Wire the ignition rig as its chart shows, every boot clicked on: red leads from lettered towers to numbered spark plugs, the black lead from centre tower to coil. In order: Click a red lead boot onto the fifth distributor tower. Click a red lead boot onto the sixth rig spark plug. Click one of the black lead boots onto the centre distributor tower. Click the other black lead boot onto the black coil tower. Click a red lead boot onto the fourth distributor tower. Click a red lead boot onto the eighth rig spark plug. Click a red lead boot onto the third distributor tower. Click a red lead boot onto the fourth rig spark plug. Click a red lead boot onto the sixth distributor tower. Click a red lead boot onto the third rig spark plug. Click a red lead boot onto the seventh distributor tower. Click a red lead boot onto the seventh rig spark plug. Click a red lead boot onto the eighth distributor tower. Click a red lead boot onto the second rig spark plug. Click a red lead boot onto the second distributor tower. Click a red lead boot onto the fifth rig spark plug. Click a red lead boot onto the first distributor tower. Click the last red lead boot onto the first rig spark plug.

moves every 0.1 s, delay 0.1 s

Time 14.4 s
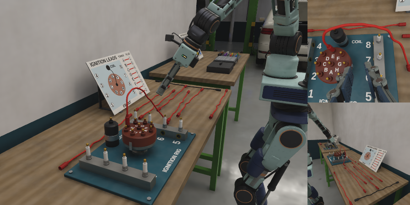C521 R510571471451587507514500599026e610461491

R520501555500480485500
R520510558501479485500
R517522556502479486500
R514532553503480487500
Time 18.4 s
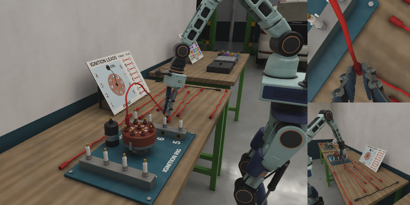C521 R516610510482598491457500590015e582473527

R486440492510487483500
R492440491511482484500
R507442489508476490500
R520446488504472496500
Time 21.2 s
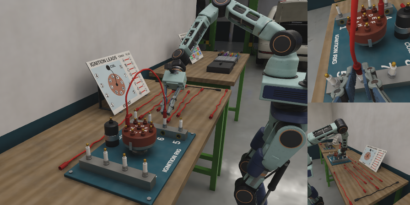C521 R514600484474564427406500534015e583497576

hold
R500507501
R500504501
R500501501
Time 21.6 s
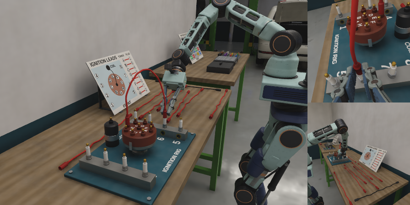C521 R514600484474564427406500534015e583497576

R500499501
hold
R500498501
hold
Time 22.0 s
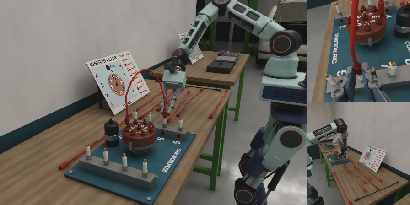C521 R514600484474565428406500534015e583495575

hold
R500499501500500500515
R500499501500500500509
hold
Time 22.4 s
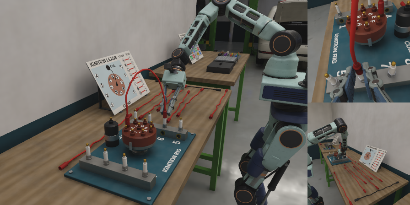C521 R514600484474565428406500534022e583495574

hold
R501499501
R502496504
R503492508
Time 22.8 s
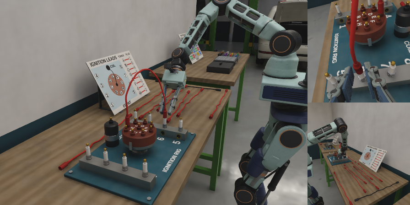C521 R514599485474565428406500534024e584495574

R505488513
R507482522501501500500
R509474531503503499500
R511469539507509497500
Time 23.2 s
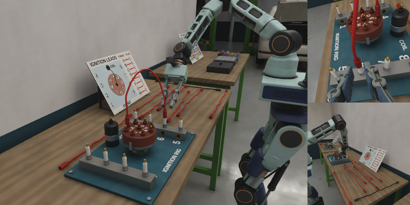C521 R517593492473566430406500535024e589489576

R510469544512516494500
R508473542516522491500
R506481535516527488500
R503490527514530487500
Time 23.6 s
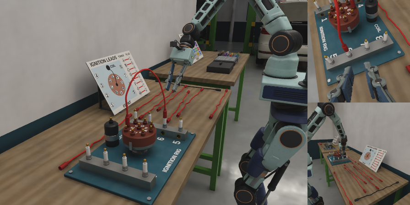C521 R521581510465580452419500559024e605466564

R501497521512529488500
R499502520511528487500e499490451
R498505523510528485500e489499463
R497508529509530482500e481506468
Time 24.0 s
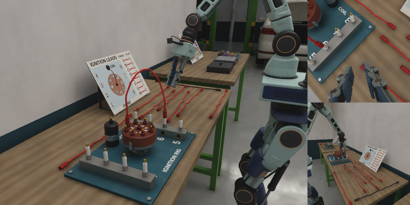C521 R522580520468593480450501587024e609455538

R497511535507531482500e474511476
R498514540505532484500e472515487
R500516546503534488500
R502517550501534493500
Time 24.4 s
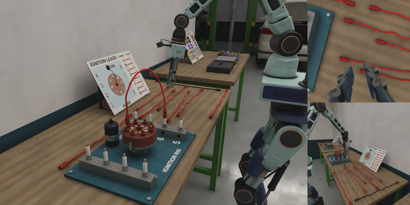C521 R521585535487599498495501600024e600459529

R504518551501534499500
R506518553501533503500
R507517551503531505500
R506515546504527507500
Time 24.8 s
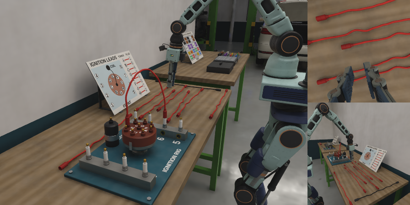C521 R524592558490599505544500590024e593464532

R505512533504520506500
R503507520503512504500
R502503509502505502500
hold
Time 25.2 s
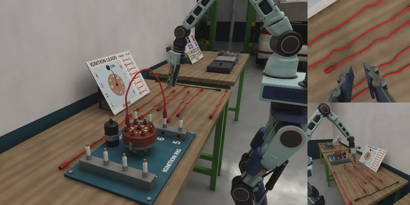C521 R526597570485598512565501576024e591465533

R500500500501500500500
hold
hold
B501500500
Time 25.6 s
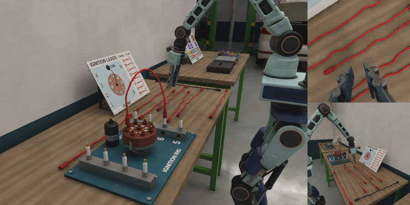C521 R526597570484598513566500575024e591465533

B510499500
B523498500
R498501501 B531497500
B527497500
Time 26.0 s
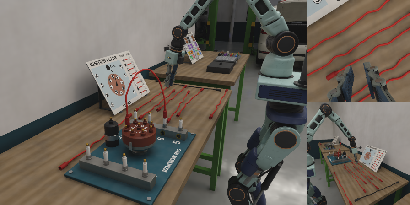C521 R520597573484598514566500576024e587465535

hold
hold
hold
hold
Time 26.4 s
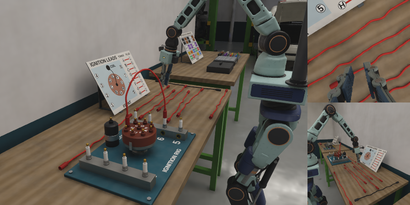C521 R516597576485598513566500575024e581465539

hold
hold
hold
R501500504499503499500
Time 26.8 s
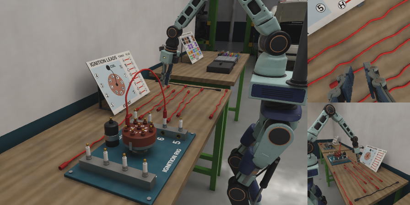C521 R516597576485598514566500576024e581465538

R502500509498508498500
R504501518496515497500
R505502525495521495500
R507501534492528494500
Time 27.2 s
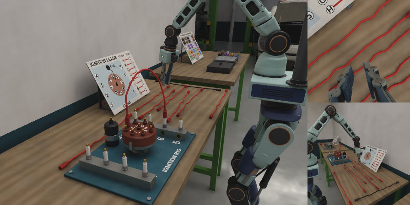C521 R517597581490599512577500564024e580467540

R509502539490533495500
R509502543488536496500
R509502542488536497500
R509502544488537499500
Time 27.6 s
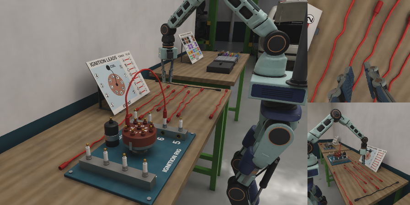C521 R521598598500600498598500519024e574474550

R508502543488536501500
R508501543488536503500
R508502543488535504500
R508502543489535506500
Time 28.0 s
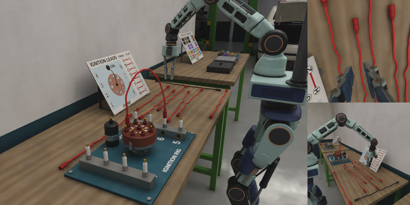C521 R525598617493598481593500464024e573483567

R508501543490536508500
R508501544491537509500
R507501544492536510500
R506502544494536511500
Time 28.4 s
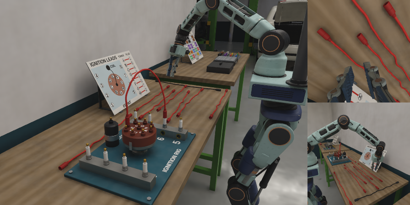C521 R528599636470592476561500421024e580489582

R506503545495536512500
R505504546497537512500
R503506547498536512500e514501512
R499509548501535513500e510504511
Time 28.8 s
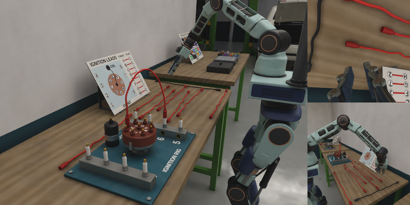C521 R530600653448585490518499402024e588490591

R495515550502535512500
R488524549503532510500
R482528544504527508500
R483525529503517505500
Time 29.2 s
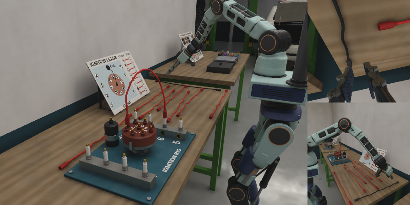C521 R527608677437573524463499407024e591496597

R487515514502507502500
R492507505
hold
hold
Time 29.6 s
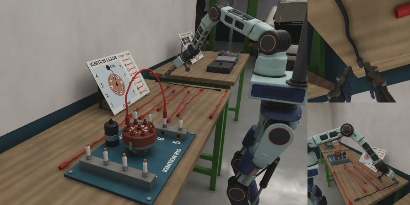C521 R523614683437571532453499411024e589504600

R500500499501500500500
hold
R500500500
R498500501
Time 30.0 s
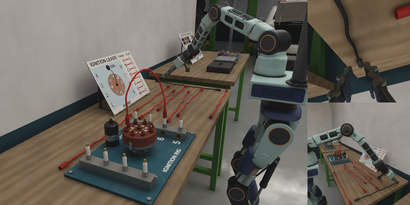C521 R523614683437571533453500411024e589504600

R493501504499500499500
R486504507499500498500
R477507511499500497500
R473511512498500496500
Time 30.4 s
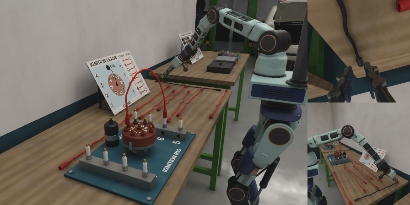C521 R519615685439572532454500411024e587507600

R478515510
R484518507500501499500
R492515504
R495510502
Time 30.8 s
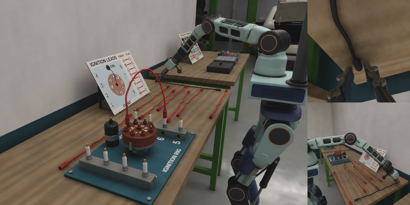C521 R510622689442575531453500412024e581521600

hold
hold
hold
R500501500500500500476
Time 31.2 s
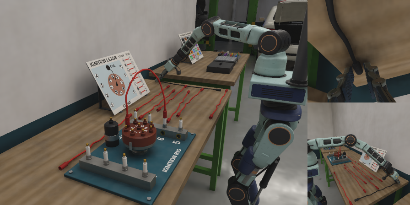C521 R510624689441575531453500412024e581523600

R500501500
hold
hold
hold
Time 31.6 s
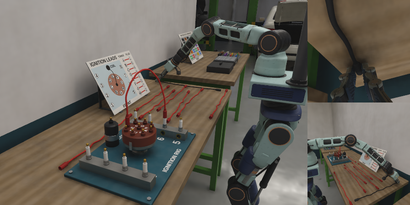C521 R510624689442575531453500412015e581524600

hold
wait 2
R500495500
R501489499
R501479494500498499500
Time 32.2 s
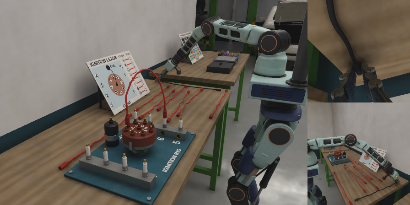C521 R510623689441575531453500412015e581523600

R502470486499494499500
R506465469499489498500
R509465453499483497500e504451483
R510467443498480496500e504454480
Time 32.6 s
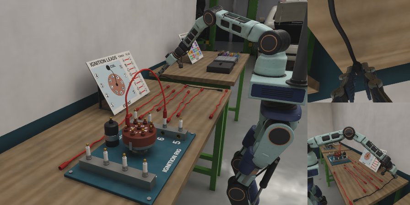C521 R511610680439576525463501407015e582510597

R510472440498478495500e505459479
R510476439498478495500e506463479
R511477438498477495500e506466478
R511478437499477495500e505469476
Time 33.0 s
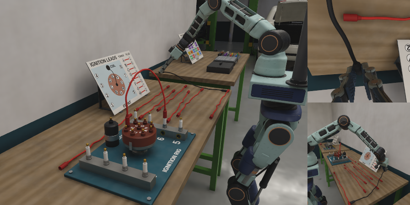C521 R515598654440580505494501400015e584490588

R511479436499477494500
R510482437500478494500
R510483437500478494500
R511484436501478493500
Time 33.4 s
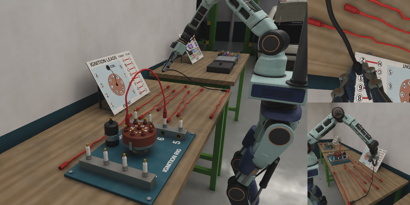C521 R520589627447584487526501403015e587476576

R511485435502477493500
R510488435502478493500
R509490434503478493500
R509491434504478493500
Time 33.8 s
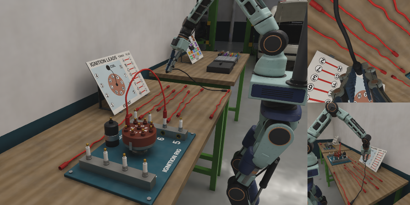C521 R524583599461589475555501417015e590466563

R510492434505479493500
R509493434505479493500
R508494434506480494500
R507496434507480494500
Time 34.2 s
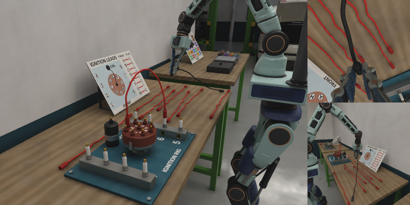C521 R527579574476593473576501435015e595458548

R508497434508480495500
R507498433508479495500
R506498435509480495500
R505498435510481496500
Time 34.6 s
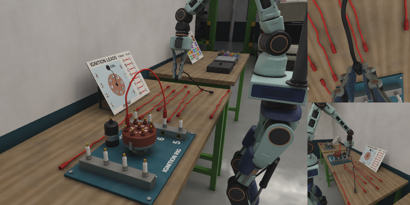C521 R531578542492598481593500464015e600454535

R505499435510481497500
R504499433511480498500
R502499434512480499500
R499498436512480500500
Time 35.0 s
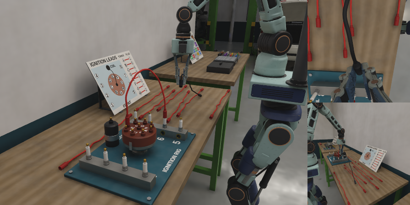C521 R532577514500600497600500493015e602453523

R497498437513480501500
R494497437515480502500
R489496438517480504500
R482494442518480506500
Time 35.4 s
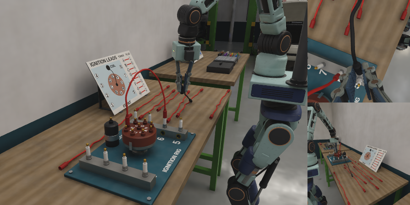C521 R530576486496598518597499523015e599457508

R474493444519478508500
R466494450519478510500e496530449
R458497456517477512500
R452503460515476513500
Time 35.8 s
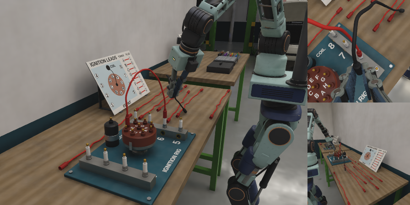C521 R517573463476588541585499553015e595469486

R449509464513475513500
R451516469510476512500
R457522475506479510500
R472526485503486506500
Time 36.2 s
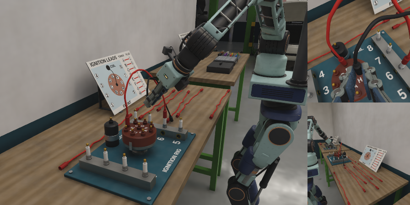C521 R496578448448574542562499578015e592484471

R486527494501493503500
R495520500
R498512502500499500500
hold
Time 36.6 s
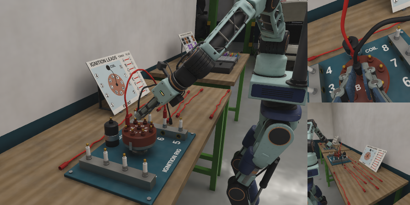C521 R491588445440571538554501584015e590491467

R500502501
hold
hold
R500506501
R500511501
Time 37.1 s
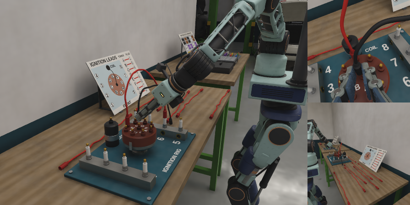C521 R491589445441571538554500584015e590492466

R499513501
R500512500
R500512501
R500514501
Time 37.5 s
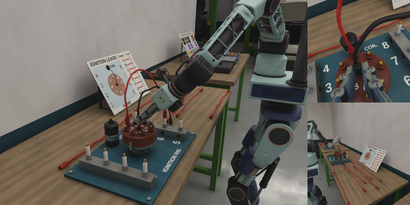C521 R491593446440571538554500584015e589495465

R500513501
R500514501
hold
hold
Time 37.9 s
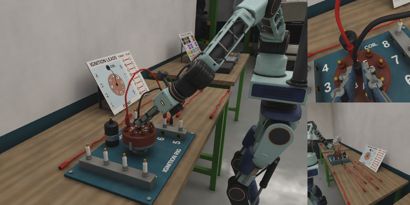C521 R491595446439570538554501584015e589496464

R500507501500500498500
R500505501
R500502501
R500500501
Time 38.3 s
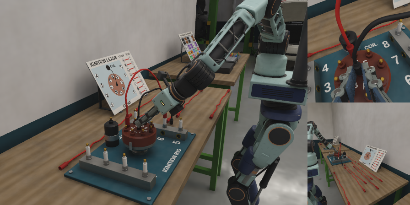C521 R491595446440570539554500584015e589496464

R500499501
hold
hold
hold
